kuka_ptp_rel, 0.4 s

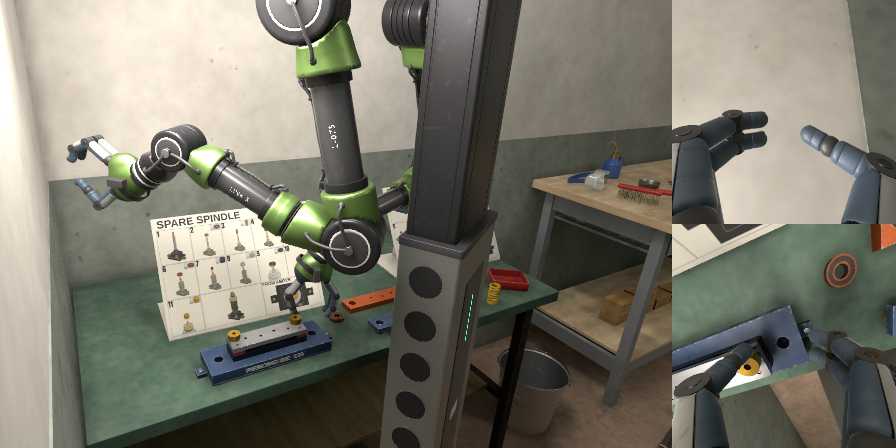R joints -73 -27 107 -26 -47 -139, 192 10 861, 1 0 -100, -72 -69 0, 62, tips 0 -44 146, 12 35 147, -12 36 147. L joints 18 -20 139 1 -66 -1, 514 355 1234, 96 29 4, 4 2 -100, 32, tips 0 25 129, 12 -24 131, -12 -24 131. Torso joints 790. Base. Camera -349 861 1489, 46 -81 -37, -86 -51 4

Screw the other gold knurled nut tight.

R: PTP_REL {A1 -3.53, A2 2.10, A3 -1.39, A4 -1.67, A5 -2.23, A6 3.66}
R: GRIP(47.7)
R: SET_thumb({thumb_x 0.0, thumb_y 2.6, thumb_z -0.1})
L: PTP_REL {A1 -0.49, A2 0.50, A3 -0.47, A4 -0.49, A5 -0.18, A6 0.43}
L: GRIP(31.9)
SET_base({forward -0.9, left 0.0, turn_left 0.05})
